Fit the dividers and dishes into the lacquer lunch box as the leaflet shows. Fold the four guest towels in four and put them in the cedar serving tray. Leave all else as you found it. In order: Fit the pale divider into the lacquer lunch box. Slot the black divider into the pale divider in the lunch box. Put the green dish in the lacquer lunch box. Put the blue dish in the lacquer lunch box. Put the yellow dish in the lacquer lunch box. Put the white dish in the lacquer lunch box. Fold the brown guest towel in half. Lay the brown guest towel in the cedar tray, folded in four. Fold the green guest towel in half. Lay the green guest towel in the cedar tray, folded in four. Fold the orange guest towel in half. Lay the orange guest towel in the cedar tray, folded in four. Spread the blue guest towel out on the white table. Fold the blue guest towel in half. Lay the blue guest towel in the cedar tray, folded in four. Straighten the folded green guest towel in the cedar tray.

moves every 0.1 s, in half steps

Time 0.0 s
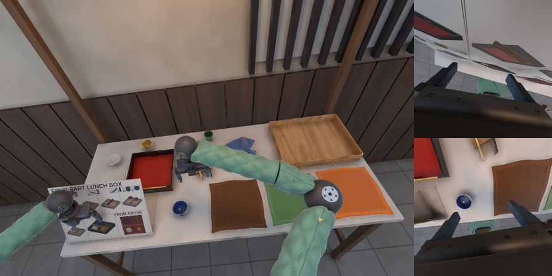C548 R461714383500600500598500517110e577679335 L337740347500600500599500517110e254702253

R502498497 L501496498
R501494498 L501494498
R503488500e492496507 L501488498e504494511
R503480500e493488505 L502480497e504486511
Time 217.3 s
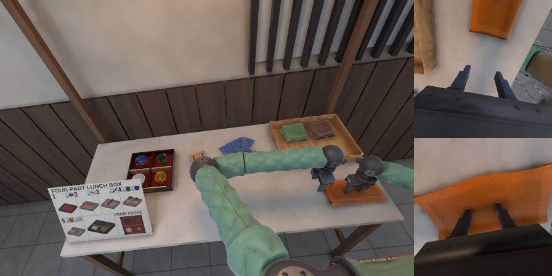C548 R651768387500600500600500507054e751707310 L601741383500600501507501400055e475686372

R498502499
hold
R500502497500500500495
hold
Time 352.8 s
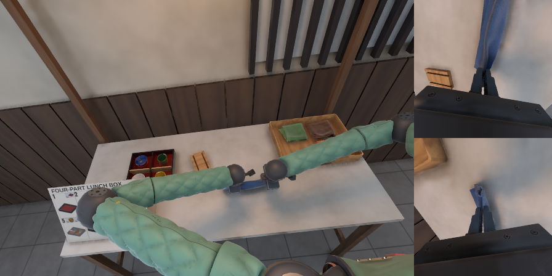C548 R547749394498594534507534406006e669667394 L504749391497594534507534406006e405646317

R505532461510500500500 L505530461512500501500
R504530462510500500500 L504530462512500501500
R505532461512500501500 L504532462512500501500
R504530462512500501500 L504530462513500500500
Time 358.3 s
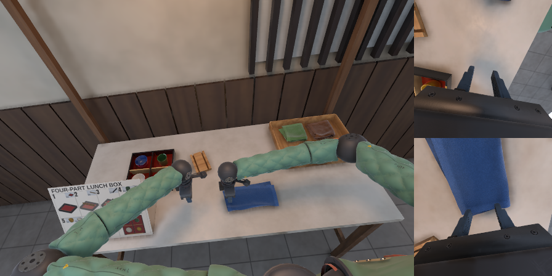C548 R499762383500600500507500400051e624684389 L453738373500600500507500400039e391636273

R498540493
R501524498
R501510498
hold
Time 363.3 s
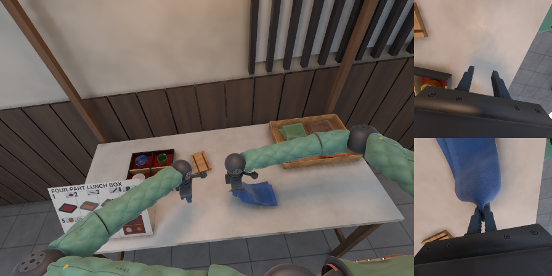C548 R508744384500600501507501400009e634676393 L453737373500600500507500400039e391636273

R538434504
R539436505
R538436507
R541438512
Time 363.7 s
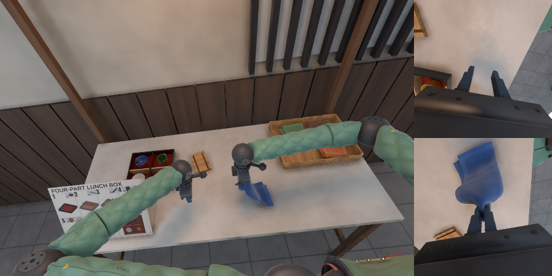C548 R516731386500600500507500400009e642669396 L453738373500600500507500400039e391636273

R543438516
R546442519
R545446520
R547446524
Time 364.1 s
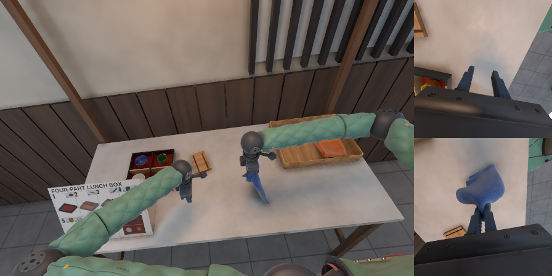C548 R525719390500600500507500400009e652662398 L453738373500600500507500400039e391636273

R547446524
R547448524
R546448529
R544452535
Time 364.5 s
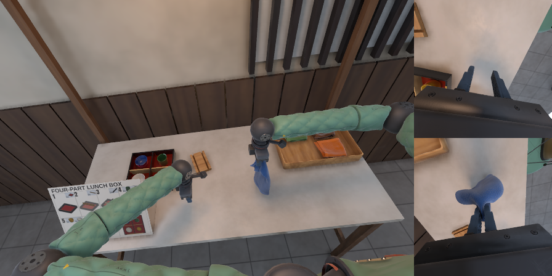C548 R534708396500600500507500400009e661655398 L453738373500600500507500400039e391636273

R542454543
R536460548
R535464556 L501496498
R529470561
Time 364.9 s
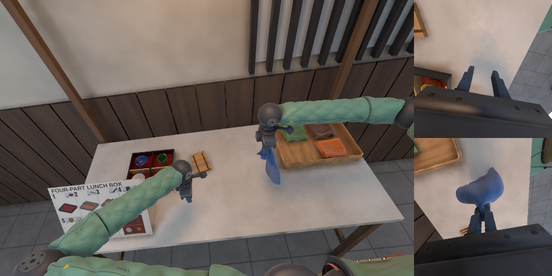C548 R542700407500600500507500400009e669650398 L453738373500600500507500400039e391636272

R525474563
R523476564
R524476567
R523476564
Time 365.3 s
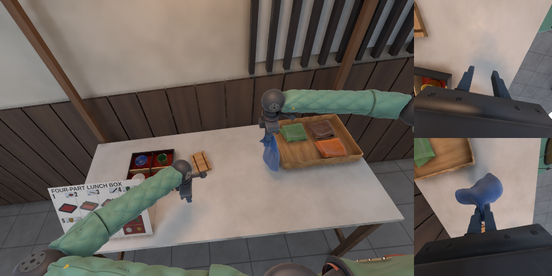C548 R547695421500600500507500400009e672646398 L453737373500600500507500400039e391636272

R522478563
R517482546
R514486531
R509492515
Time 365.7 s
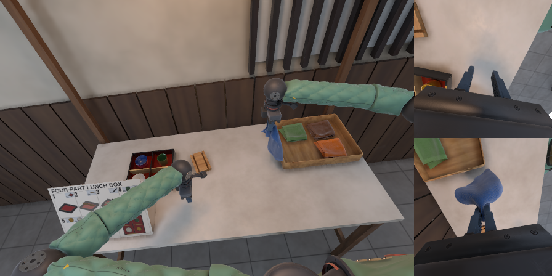C548 R551692432500600500507500400009e673644398 L453737373500600500507500400039e391636272

R503496502
hold
hold
hold
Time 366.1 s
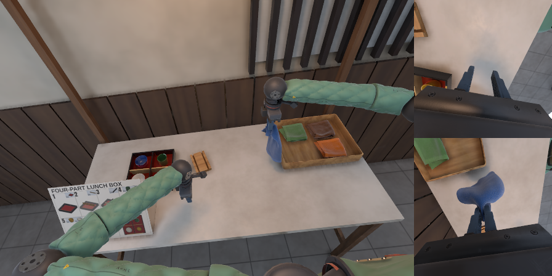C548 R551692433500600500507500400009e673644398 L453737373500600500507500400039e391636272

hold
hold
hold
hold
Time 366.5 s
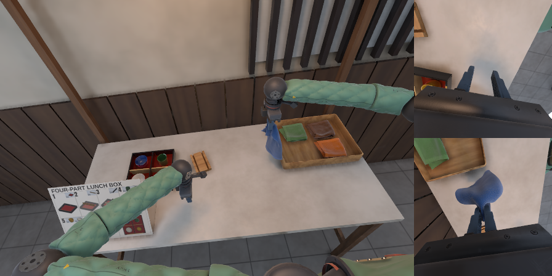C548 R551692433500600500507500400009e673644398 L453737373500600500507500400039e391636272

hold
hold
hold
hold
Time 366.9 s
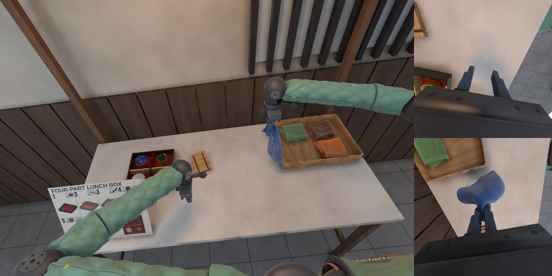C548 R551692433500600500507500400009e673644398 L453737373500600500507500400039e391636272

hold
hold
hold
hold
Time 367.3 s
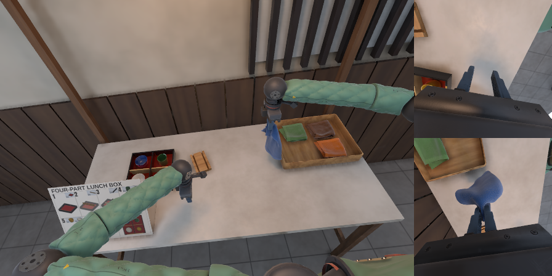C548 R551692433500600500507500400009e673644398 L453737373500600500507500400039e391636272

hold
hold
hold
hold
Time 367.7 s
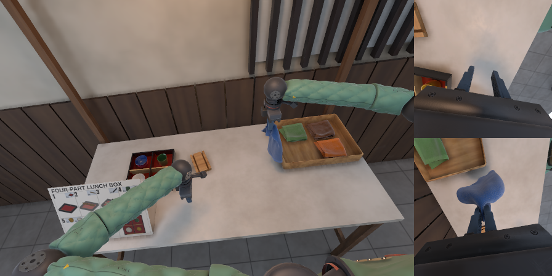C548 R551692433500600500507500400009e673644398 L453737373500600500507500400039e391636272

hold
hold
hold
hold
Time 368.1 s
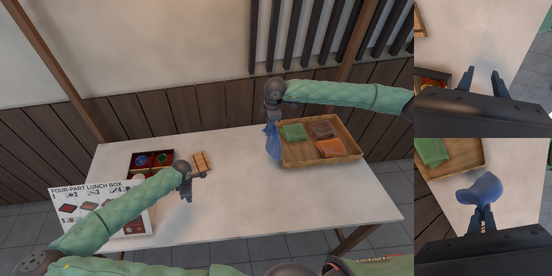C548 R551692433500600500507500400009e673644398 L453737373500600500507500400039e391636272

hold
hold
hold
R510498503
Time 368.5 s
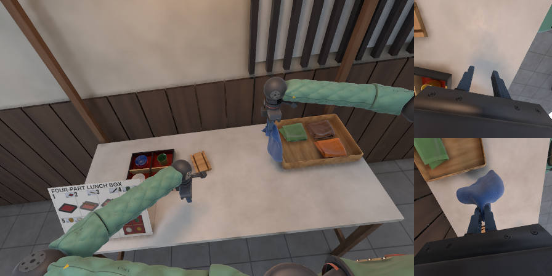C548 R551692433500600500507500400009e673644398 L453737373500600500507500400039e391636272

R521498509
R533500513
R540500517
R541502519
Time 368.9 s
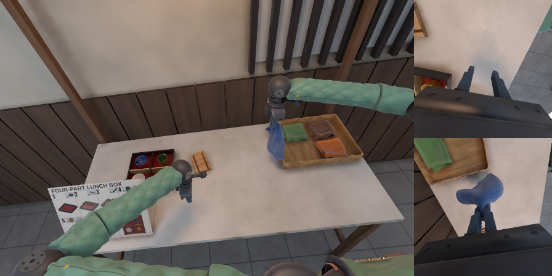C548 R556692436500600500507500400009e678644397 L453737373500600500507500400039e391636272

R542502521
R542502521
R542500521
R542500518500502500500
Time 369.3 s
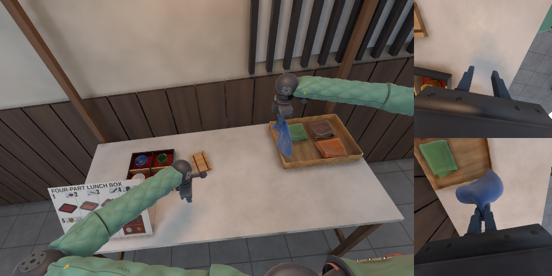C548 R565694441500600500507500400009e684644395 L453737373500600500507500400039e391636272

R542502518
R540510517
R539516513
R533526506
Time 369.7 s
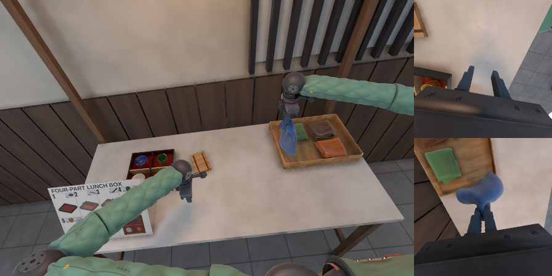C548 R573696444500600500506500400009e690646393 L453737373500600500507500400039e391636272

R529532502
R521538499
R517540498
R517542498
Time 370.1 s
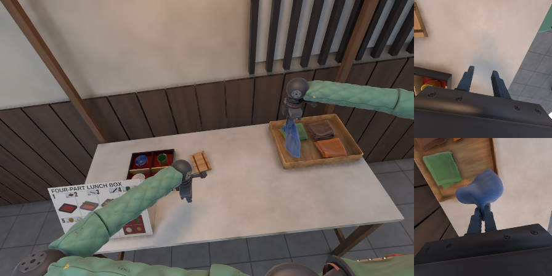C548 R577704445500600500506500400009e693650392 L453737373500600500507500400039e391636272

R518540499
R523534500
R530532501
R536528500
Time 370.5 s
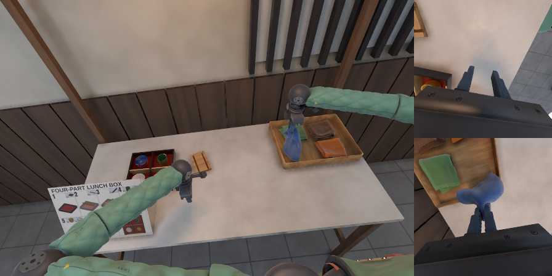C548 R582713445500600500506500400009e697653390 L453738373500600500507500400039e391636272

R538524500
R541522499
R541522499
R540520501
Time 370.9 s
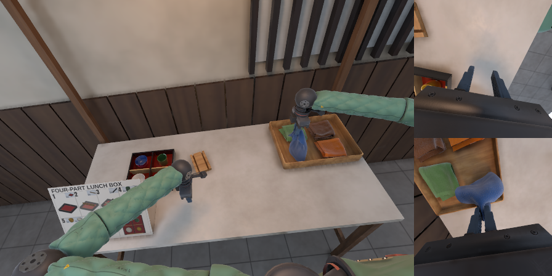C548 R590718446500600500506500400009e703656387 L453737373500600500507500400039e391636272

R543518501
R543518501
R543516501
R543516501
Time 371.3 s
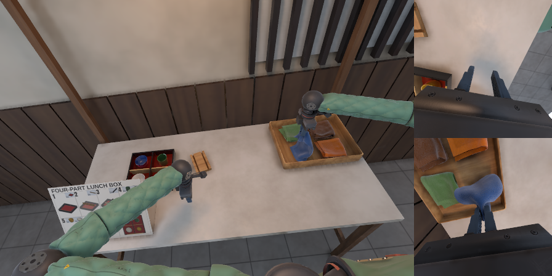C548 R598723446500600500506500400009e709657383 L453737373500600500507500400039e391636272

R543518501
R544518502
R543516501
R543516501
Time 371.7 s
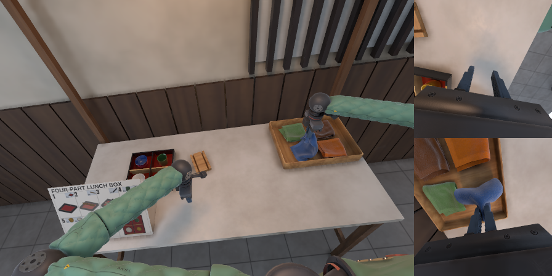C548 R607727447500600500506500400009e715659380 L453737373500600500507500400039e391636272

R543518501
R543518501
R543516501
R533512500
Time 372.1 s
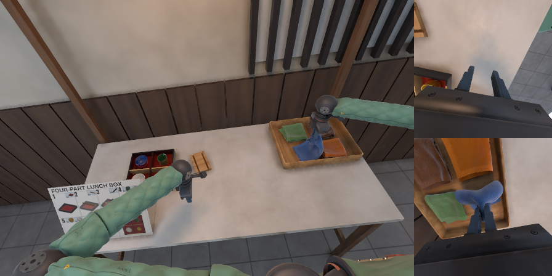C548 R616731447500600500506500400009e720660376 L453737373500600500507500400039e391636272

R523508500
hold
R504498498
hold
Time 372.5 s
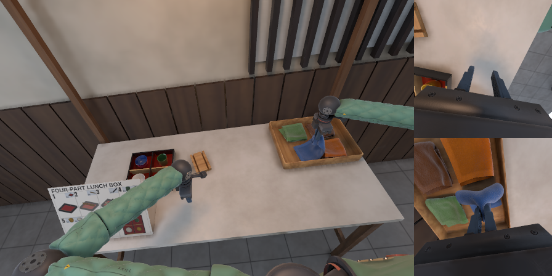C548 R619733448500600500506500400009e722660375 L453737373500600500507500400039e391636272

hold
hold
R494488498
R481478498
R467466497
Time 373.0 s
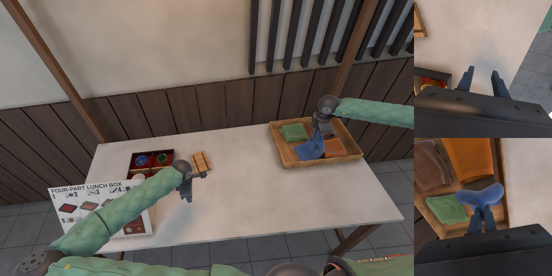C548 R617731448500600500506500400009e721660376 L453737373500600500507500400039e391636272

R458460495
R452454496
R452452496
R455452495
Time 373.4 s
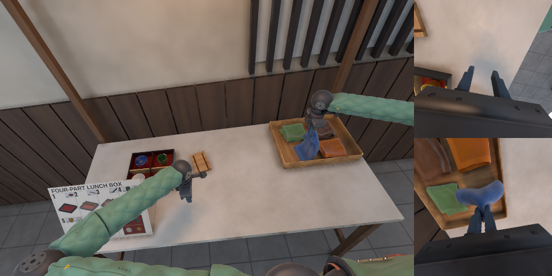C548 R607722447500600500506500400009e715657380 L453738373500600500507500400039e391636272

R454454494499498502500
R454456494
R454456497
R452454496
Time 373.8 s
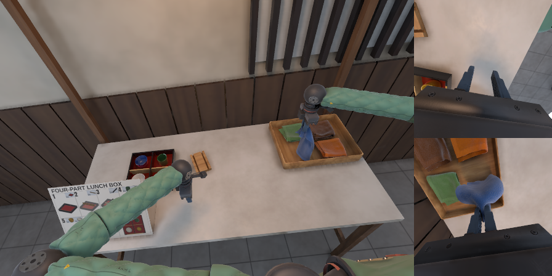C548 R597713447500600500507500400009e708654384 L453737373500600500507500400039e391636272

R451456494
R452458496e449480526
R452456496
R452458496
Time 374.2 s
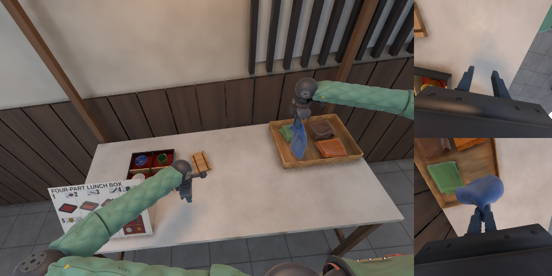C548 R586704446500600500507500400009e700649389 L453737373500600500507500400039e391636272

R449462493
R447464496
R445472495
R441482494
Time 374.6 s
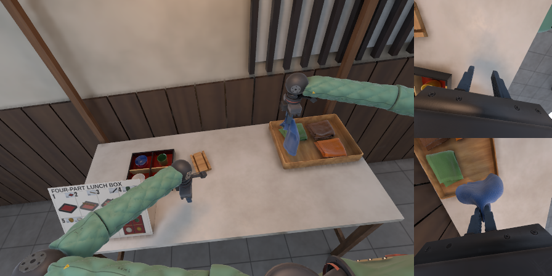C548 R574698446500600500507500400009e690646393 L453737373500600500507500400039e391636272

R438488495
R438492495
R441494494
R455494495
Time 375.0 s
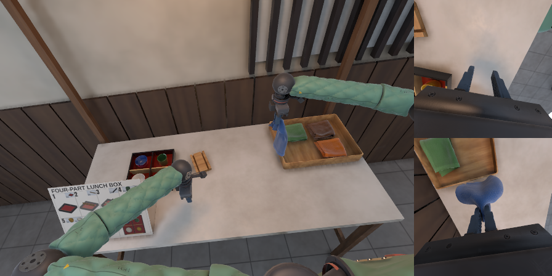C548 R560696445500600500507500400009e678646396 L453738373500600500507500400039e391636272

R471494495
R488496496
hold
hold
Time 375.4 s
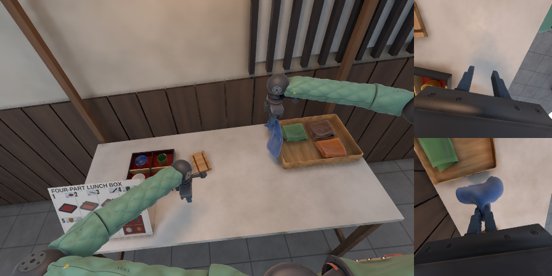C548 R556696445500600500507500400009e675646397 L453737373500600500507500400039e391636272

hold
R501496498
hold
hold
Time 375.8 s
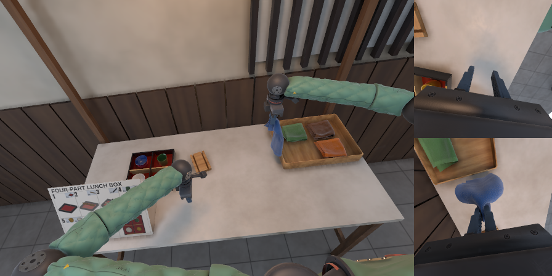C548 R556696445500600500507500400009e674646397 L453737373500600500507500400039e391636272

hold
hold
hold
hold
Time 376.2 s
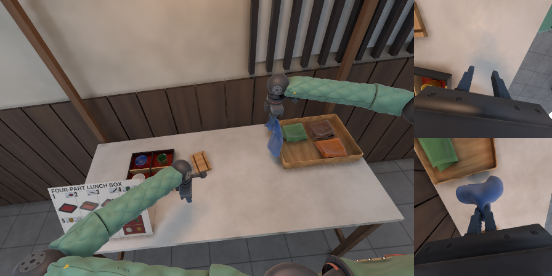C548 R556696445500600500507500400009e675646397 L453737373500600500507500400039e391636272

hold
hold
hold
hold
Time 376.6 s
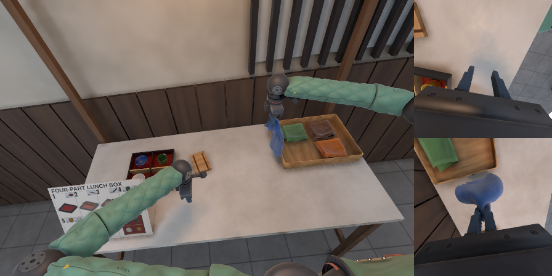C548 R556696445500600500507500400009e675646397 L453737373500600500507500400039e391636272

hold
hold
hold
hold
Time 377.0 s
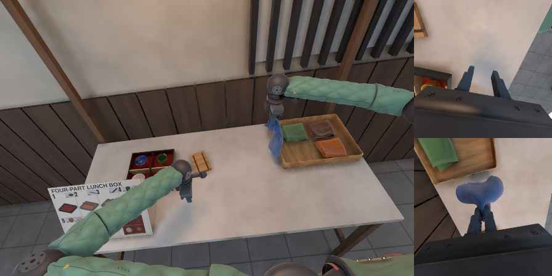C548 R556696445500600500507500400009e675646397 L453737373500600500507500400039e391636272

R502506497
R504518498
R504530498501500498500
R506538499
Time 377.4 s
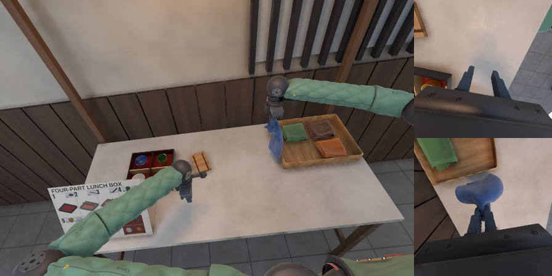C548 R556700445500600500507500400009e675648397 L453737373500600500507500400039e391636272

R508544496
R514542498
R521534499
R528532499
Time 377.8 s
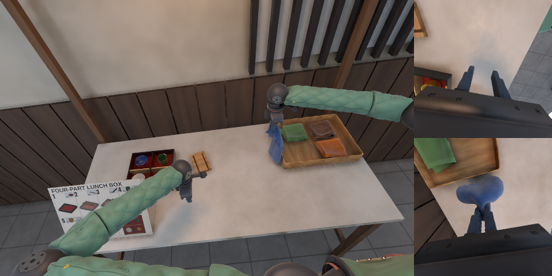C548 R559709445500600500507500400009e676652396 L453738373500600500507500400039e391636272

R534530499
R537528501
R540526501
R537524498
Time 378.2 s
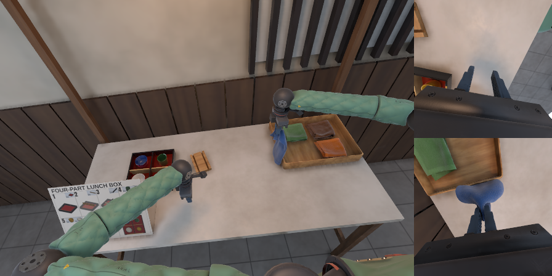C548 R566716446500600500507500400009e682655394 L453737373500600500507500400039e391636272

R538524500
R538522500
R540522501
R542524502
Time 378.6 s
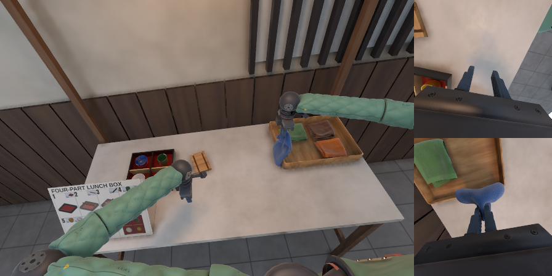C548 R574722446500600500507500400009e689658392 L453737373500600500507500400039e391636272

R540526501
R538526500
R534528499
R533530500
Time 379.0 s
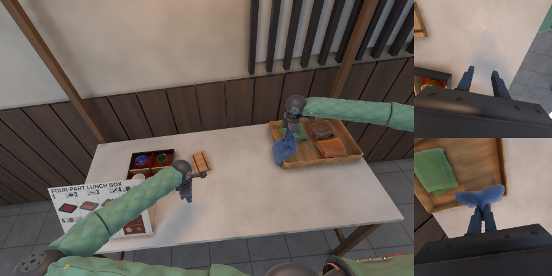C548 R581728447500600500507500400009e694660389 L453737373500600500507500400039e391636272

R533532500
R531532499
R531532499
R534530502
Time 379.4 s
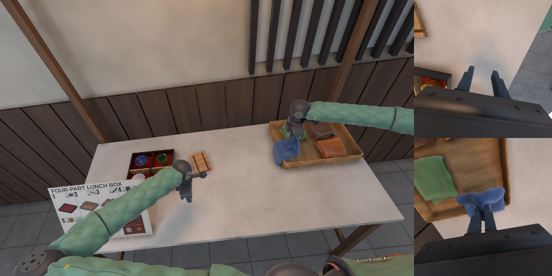C548 R587735447500600500507500400009e699663387 L453737373500600500507500400039e391636272

R539528503
R540522501
R541518499
R543518501
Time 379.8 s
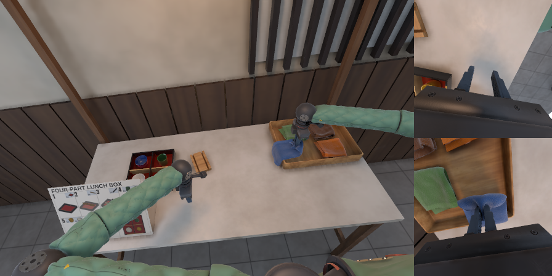C548 R596741448500600500507500400009e704665384 L453737373500600500507500400039e391636272

R543514501
R546508500
R548504500
R547500502
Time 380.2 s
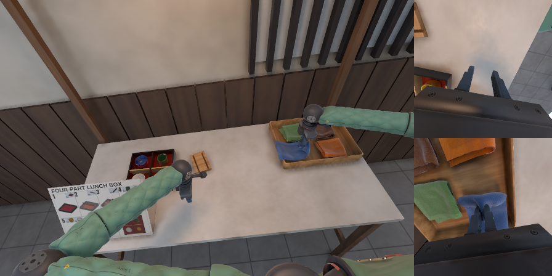C548 R605744448500600500507500400009e710666380 L453737373500600500507500400039e391636272

R549498503
R549496503
R547498502
R544498502
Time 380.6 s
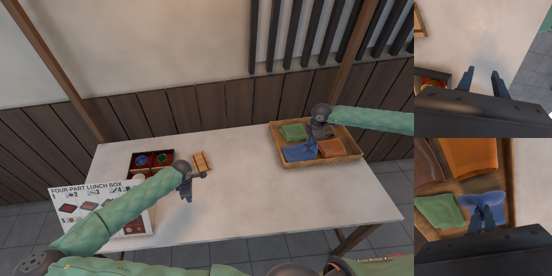C548 R615744449500600500507500400009e717665377 L453737373500600500507500400039e391636272

R536498500
R526496500
hold
hold
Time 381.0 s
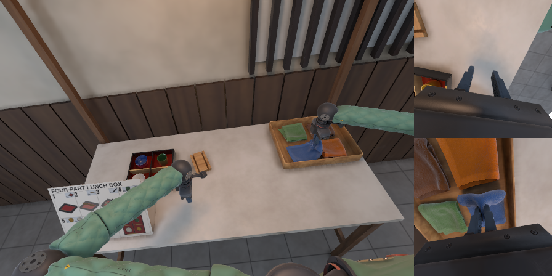C548 R620744449500600500507500400009e720665375 L453737373500600500507500400039e391636272

hold
hold
R500498497501500506500
R497500498499500512500
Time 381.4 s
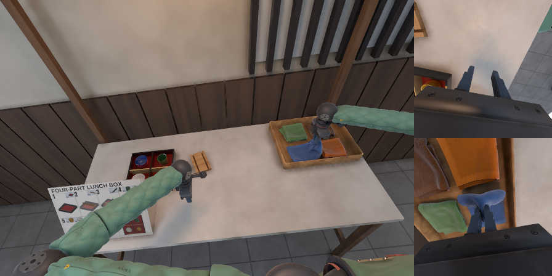C548 R620744449499600500507501400009e721665374 L453738373500600500507500400039e391636272

R492502497497500520500
R488504496497500526500
R485504496498500529500
R484502498499500530500e508524486
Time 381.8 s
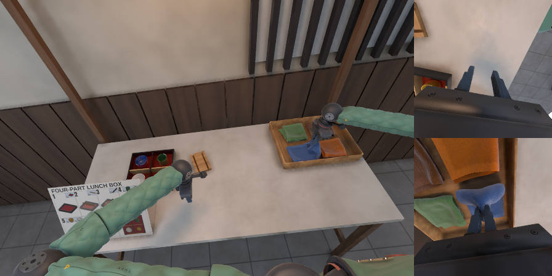C548 R617745449482598499507500400009e724669371 L453737373500600500507500400039e391636272

R485504496498500529500
R485504496498500529500
R482506496498500529500
R482506496498500529500
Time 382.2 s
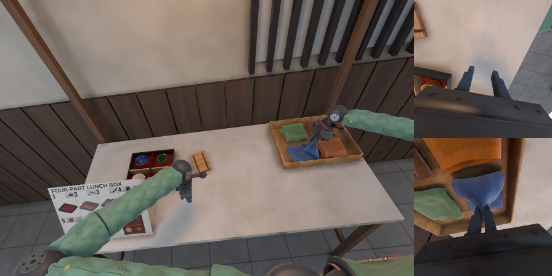C548 R613746449462592497507500400009e727674366 L453737373500600500507500400039e391636272

R482508496498500529500
R482508496498500532500
R481506498499500530500
R480510497498500529500
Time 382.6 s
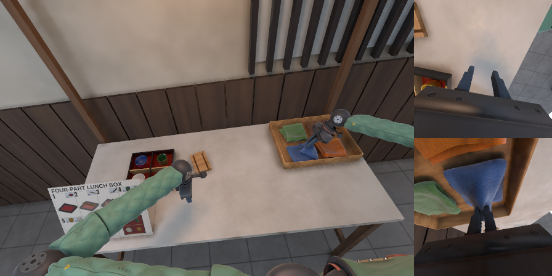C548 R609748449443582496507500400009e729682362 L453737373500600500507500400039e391636272

R474512495497500526500
R472514493499500524500
R478512495500500520500
R487508497499500512500
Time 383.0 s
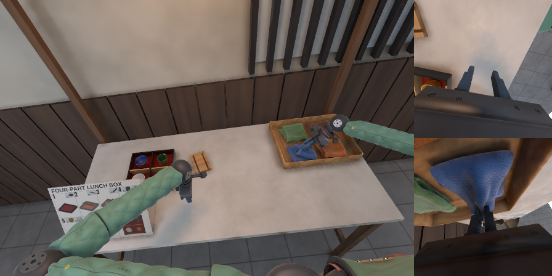C548 R603752448430571495507500400009e727690359 L453738373500600500507500400039e391636272

R494500498499500507500
R498498499500500503500
hold
hold
